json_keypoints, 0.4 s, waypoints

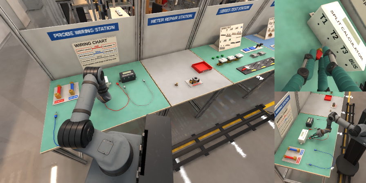R 409 -531 49, 54 -60 -59, 40 -44 80, 18. Base. Camera -48 93 860, 10 -64 -76, -99 -15 0
{"arm": {"points": [344.1, -459.6, 120.0, 401.0, -522.9, 33.4, 416.0, -539.7, 63.8]}, "base": [0.0, 0.0, 0.000]}

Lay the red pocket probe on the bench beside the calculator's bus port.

{"arm": {"points": [302.0, -477.1, 108.9, 347.1, -553.4, 26.8, 355.6, -567.6, 49.6]}, "base": [-0.1, 0.0, 0.000]}
